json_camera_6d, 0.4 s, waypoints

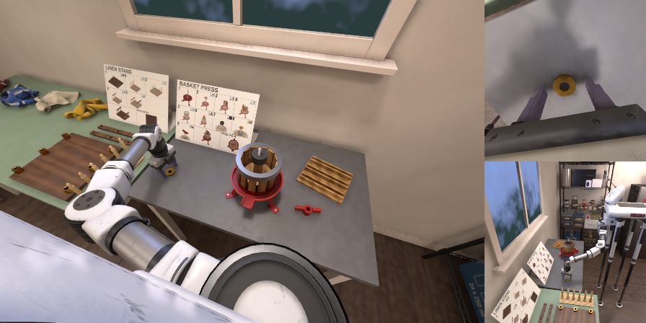R -337 40 838, 0 64 77, 41 -70 58, 68. Base. Camera 691, 0 -64 -77
{"arm": {"position": [-0.337, 0.040, 0.838], "rotation": [-0.912, -0.316, 0.263, 0.411, -0.702, 0.581], "gripper": 0.068}, "base": [0.000, 0.000, 0.000]}

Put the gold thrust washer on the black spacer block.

{"arm": {"position": [-0.337, 0.044, 0.842], "rotation": [-0.907, -0.327, 0.266, 0.422, -0.700, 0.576], "gripper": 0.028}, "base": [-0.001, 0.000, 0.000]}
